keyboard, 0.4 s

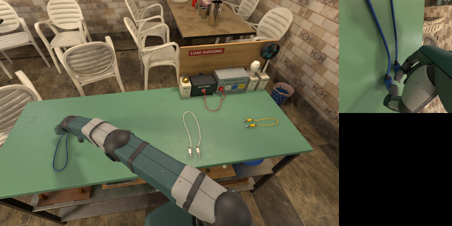R -551 757 555, -6 74 67, -97 10 -20, 4, tips 17 33 105, 18 59 106, 6 44 67. Base. Head -15 49. Camera 769, 0 75 66, 100 0 0

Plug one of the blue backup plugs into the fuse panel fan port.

> x2 thumb 1 1 0 index 0 -2 0
